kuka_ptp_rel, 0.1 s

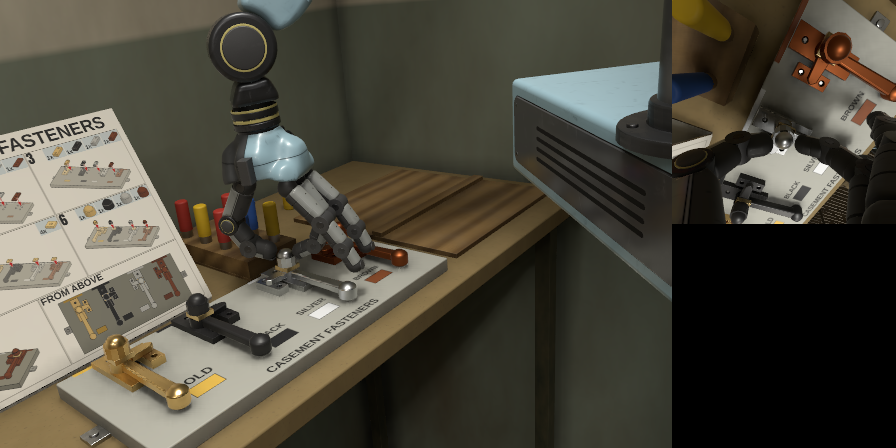R joints -15 57 47 111 -61 47 -150, 436 464 60, -2 -6 -100, -34 -94 6, 23, tips 0 -24 158, 30 105 171, 0 22 161, -30 106 171. Torso joints 621. Base. Camera -372 403 401, 94 -1 -35, -6 -99 -11

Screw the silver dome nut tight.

PTP_REL {A1 -0.05, A2 -0.69, A3 -0.03, A4 0.08, A5 1.14, A6 -0.09, A7 2.52}
GRIP(34.7)
SET_thumb({thumb_x 0.0, thumb_y -3.8, thumb_z -0.1})
SET_index({index_x 0.0, index_y 3.3, index_z -2.7})
SET_middle({middle_x 0.0, middle_y 3.4, middle_z -0.1})
SET_ring({ring_x 0.0, ring_y 4.6, ring_z -3.4})
